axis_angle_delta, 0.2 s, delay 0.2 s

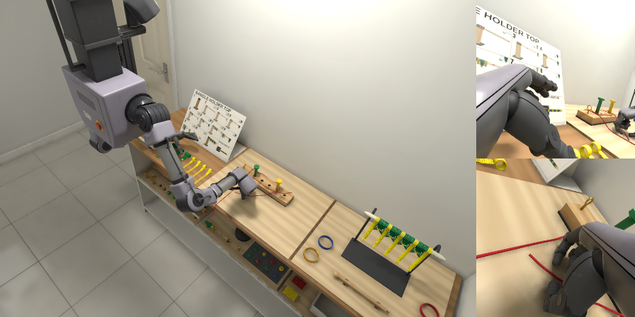R 382 -433 808, 0 0 -100, 80 59 0, 11, tips 15 28 108, 22 65 110, 5 43 75, -11 40 66, -27 38 59. L 378 -14 897, 3 -93 -36, -86 15 -48, 96, tips 15 12 123, 26 -105 124, 5 -106 125, -16 -106 122, -40 -102 103. Base. Camera -446 -991 2012, 58 43 -69, 65 -76 7

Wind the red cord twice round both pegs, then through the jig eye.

right position: 0.0 0.1 -0.3; rotation: 0.31 0.19 0.93 0.5; gripper: 0.2; thumb: 0.0 0.6 0.0; index: -0.1 -0.5 0.0; middle: 0.0 0.0 0.0; ring: 0.0 0.0 0.0; little: 0.0 0.0 0.0
left position: 0.0 0.0 0.0; thumb: 0.0 0.0 0.0
base: 0.0 0.0 0.0
